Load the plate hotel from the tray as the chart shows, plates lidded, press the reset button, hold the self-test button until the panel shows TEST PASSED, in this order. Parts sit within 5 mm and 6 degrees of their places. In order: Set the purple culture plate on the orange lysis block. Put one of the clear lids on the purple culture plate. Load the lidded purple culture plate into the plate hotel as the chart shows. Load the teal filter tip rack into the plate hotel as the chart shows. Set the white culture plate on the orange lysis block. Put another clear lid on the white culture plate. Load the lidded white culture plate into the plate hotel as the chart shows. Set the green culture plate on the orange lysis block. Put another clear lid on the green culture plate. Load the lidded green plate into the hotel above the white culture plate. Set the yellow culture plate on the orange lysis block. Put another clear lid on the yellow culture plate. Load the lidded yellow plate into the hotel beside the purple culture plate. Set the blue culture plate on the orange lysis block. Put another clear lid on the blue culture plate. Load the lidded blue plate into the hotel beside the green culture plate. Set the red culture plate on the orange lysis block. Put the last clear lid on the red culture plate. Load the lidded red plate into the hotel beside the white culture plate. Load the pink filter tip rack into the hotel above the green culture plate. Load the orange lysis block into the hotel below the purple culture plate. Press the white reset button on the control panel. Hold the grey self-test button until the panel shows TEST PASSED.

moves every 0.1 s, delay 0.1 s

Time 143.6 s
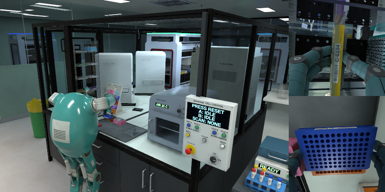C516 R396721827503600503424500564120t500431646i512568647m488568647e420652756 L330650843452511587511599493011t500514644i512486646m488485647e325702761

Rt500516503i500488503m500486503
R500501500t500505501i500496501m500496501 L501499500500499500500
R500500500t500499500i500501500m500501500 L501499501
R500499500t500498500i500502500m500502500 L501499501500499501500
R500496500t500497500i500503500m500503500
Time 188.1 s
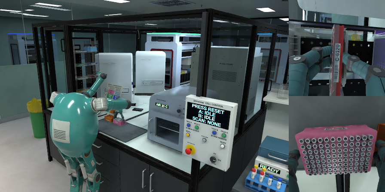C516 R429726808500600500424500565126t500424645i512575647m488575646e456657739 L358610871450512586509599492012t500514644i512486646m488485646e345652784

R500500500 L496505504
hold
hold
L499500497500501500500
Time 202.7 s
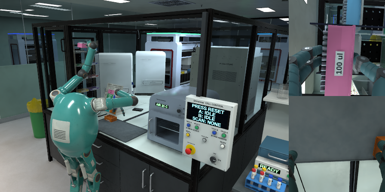C516 R431698786500600500423500564126t500419642i512578644m488579644e474643725 L345520830450501587500600499045t500531645i512469647m488468646e347588766

hold
hold
R496501506501500500500 L496503503500500500500
R491503512501500499500 L491506508499500499500
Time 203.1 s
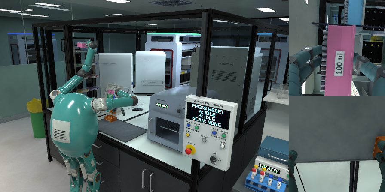C516 R431698786500600500423500564126t500419642i512578644m488579644e474643725 L345520830451500587501600500045t500531645i512469647m488468646e347588766

R485505521502500498500 L485509514498500498500
R480506529503500498500 L481511517497500497500
R476508534503500498500 L480513519497500496500
R474508537503500497500 L481512517498500496500
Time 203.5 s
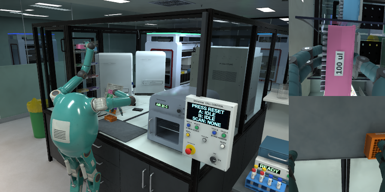C516 R423700797502600503423500564126t500419642i512578644m488579644e467645732 L338525837451505587504600496045t500531645i512469647m488468646e345591770

R473509538504500497500 L482512515498499497500
R473509539504500497500e462499527 L484511513
R473509538504500497500 L490509509499500499500
R473508538504500498500 L494506504
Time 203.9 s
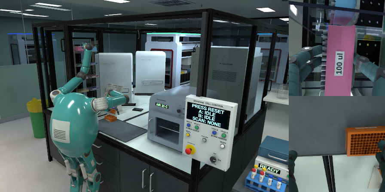C516 R411704814507599508423501564126t500420642i512578644m488579644e451646745 L331530843451509586508600494045t500531645i512469647m488468646e342595775

R476508535504500498500 L498504502
R478507531504500498500
R484506523503500498500
R490504515
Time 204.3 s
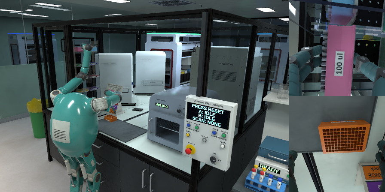C516 R401708828510599512423500564126t500420642i512578644m488579644e432646754 L330531844451510586509599494045t500531645i512469647m488468646e342596777

R496501508
hold
R500500500
hold
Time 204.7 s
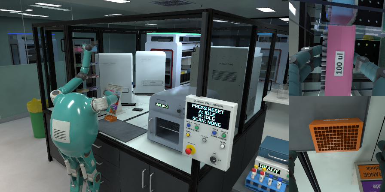C516 R399708831511599513423500564126t500420642i512578644m488579644e425646756 L330531844451510586509599494045t500531645i512469647m488468646e342596777

R500502500t500505503i500497502m500497502 Lt500485497i500513497m500513498
R500507501t500506503i500499501m500499501 Lt500495499i500504499m500504499
R501515502t500512505i500494503m500494503 L500501500t500501500i500499500m500499500
R502524503t500502501i500498501m500498501 Lt500502500i500498500m500498500
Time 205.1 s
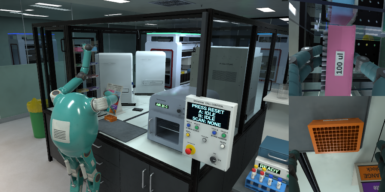C516 R399711831511599513423500564126t500424645i512577645m488577645e425647756 L330531844451510586509599494047t500532645i512469647m488468646e342596777

R503530503t500507503i500493503m500493503 L500501500t500503500i500497500m500497500
R502526502t500496498i500500501m500499500 L501501499t500504500i500496500m500496500
R501521501i500501500 L504501497t500509500i500491500m500491500
R500517501t500495498i500502499m500502499 L517501488t500507500m500493500
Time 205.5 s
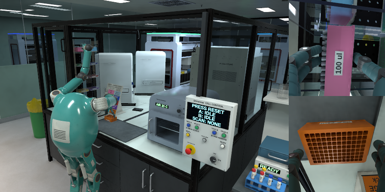C516 R400722832511599513423500564126t500428646i512574647m488573647e421653756 L330532844451510586509599494054t500536645i512465647m488464646e342597777

R500515500 L528504480499500500500t500505500
R500508499m500501500 L522515484
L509525493
R500500501 L501529500500500500500
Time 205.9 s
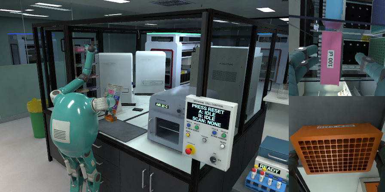C516 R400727832511599513423500564126t500424645i512575646m488575646e419656755 L339536837451510587508599493066t500542645i512458647m488459646e347599774

L499524501
L497514502
L495505503
L493501505
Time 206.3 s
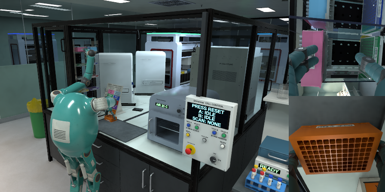C516 R400727832511599514423500564126t500424645i512575646m488575646e419656755 L338545838451510587508599493067t500542645i512458647m488459646e349611779

L492501508
L492501508
L492500507
L492500507
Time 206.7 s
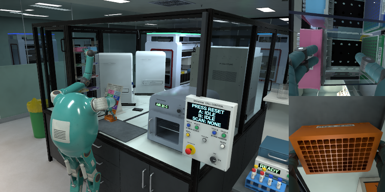C516 R400727833511599513423500564126t500424645i512575646m488575646e419656755 L335545841451510586508599493067t500542645i512458647m488459646e348611780

R500500500 L492500507
L493500505
L496500503
L498500502
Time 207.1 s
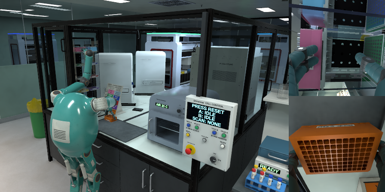C516 R400727833511599513423500564126t500424645i512575646m488575646e419656755 L332545843451510587509599493067t500542645i512458647m488459646e346611781

L500499500
L506499495
L511497490
L512487487
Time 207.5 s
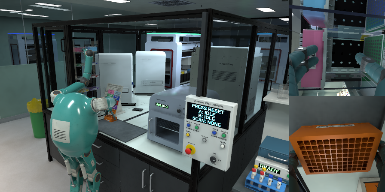C516 R400727833511599513423500564126t500424645i512575646m488575646e419656755 L333545842451510587508599493067t500542645i512458647m488459646e346611781

L510476487
L508471488
L507473489
L505484493
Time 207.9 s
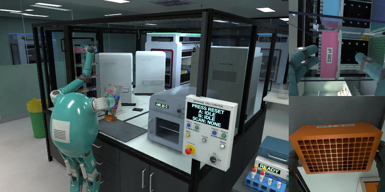C516 R400727833511598513423500564126t500424645i512575646m488575646e419656755 L338535837450510586509599493067t500542645i512458647m488458646e347601776

hold
hold
hold
hold
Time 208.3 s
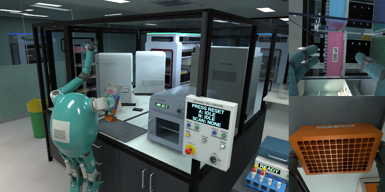C516 R400727833511599513423500564126t500424645i512575646m488575646e419656755 L339532836451510586508599493067t500542645i512458647m488458646e346597773

hold
Rt500506500i500495500m500496500 L504500497500503500500t500498500i500501500m500501500
R501500501 L507500493500506500500t500491500i500506500m500506500
R501500501t500506500i500494500m500494500 L511501489500509500500t500498500i500502500m500502500
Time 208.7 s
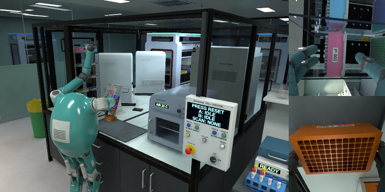C516 R400727833511599513423500564126t500427645i512572646m488572646e419656755 L340532835454510588508599493066t500542645i512459647m488459646e347597773

R500500501t500502500i500500501m500494500 L513504487500511500500t500490499i500508499m500508499
R500499501t500499500m500497500 L511516490500511500500t500502500i500501500m500501500
Rt500508503i500493502m500495502 L508529494500509500500
R500499500t500518505i500485503m500489504 L506542498499508500500e515544506
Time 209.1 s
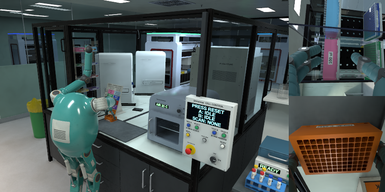C516 R401727833511599513423500564125t500428645i512571647m488569646e418656756 L345537830468510594507599492054t500536645i512464646m488464646e351603773

R500497500t500525505i500481503m500483504 L504549499499508500500m500498500
R500492500m500482504 L503551499499507500500i500499500
R500485499 L503551498500507500500
R499475498t500522504e510484501 L503553499499508500500
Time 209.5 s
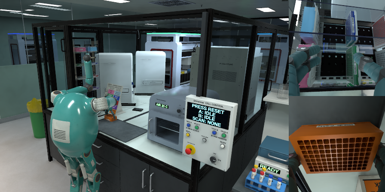C516 R400723833511598514423500564121t500431646i512569647m488569647e421654756 L347561829482510598506599491059t500539645i512463647m488462646e357630775

R498466495 L504552500499508500500
R497461488 L503551499499507499500
R495463478 L503553499499507500500
R495468473500501500500 L504552499499507500500
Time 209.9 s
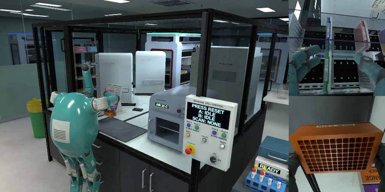C516 R399709829511598514423500564121t500431646i512569647m488569647e427648755 L349582829493511599505599490060t500539645i512462647m488462646e358647773

R495475473 L504552500499507500500e486550493
R495483479 L504552501499508500500e479552495
R496489487 L504552502499508500500e475551494
R498495493 L507552504499508500500e473550490
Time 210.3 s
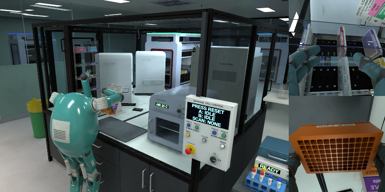C516 R397699819511598514424499565121t500431646i512569647m488569647e438643752 L351605829505511599504599489060t500539645i512462647m488462646e353670769

L509551506499508500500e467549490
Ri500481504 L510551507499508500500e467546484
R500500500 L509553507499508500500e471544475
L507552505500508500500
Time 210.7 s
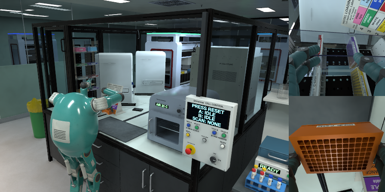C516 R397699818511598514424499565121t500431646i512569647m488569647e439642752 L355628832516512598502599487060t500539645i512462647m488462646e340692763

L506552504500508500500
L504551501500508500500
L501553499499508500500
L499553496499508500500
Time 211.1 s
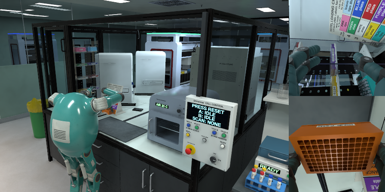C516 R397699818511598514424500565121t500431646i512569647m488569647e439642752 L357651833527512595501599487060t500539645i512462647m488462646e327709748

L500552492500509500500
L503549488500511499500
L507549484500513499500
L514543480500516500500
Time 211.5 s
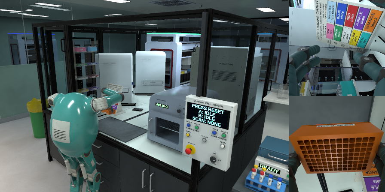C516 R397699818511598514424500565121t500431646i512569647m488569647e439643752 L359674828541512590500599487060t500539645i512462647m488462646e310719732

L520537477500518500500
L524530475501518500500
L526524474501518500500
L528520474501519500500
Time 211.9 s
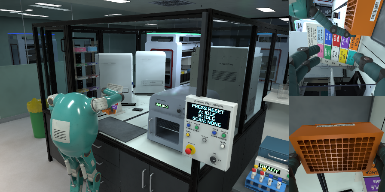C516 R397699818511598514424500565121t500431646i512569647m488569647e439643752 L368689818563511577496599488060t500539645i512462647m488462646e292721724

L529518475501519500500
L528516477501518500500
L526515478500516500500
Rt500521504i500480504 L519511484500512500500
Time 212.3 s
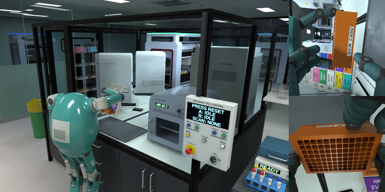C516 R397699818511598514424500565121t500431646i512569647m488569647e439643752 L381697806581510557494599491060t500539645i512462647m488462646e280719729

L512507489501508499500
L506503495500505500500
L502500499500502500500
hold
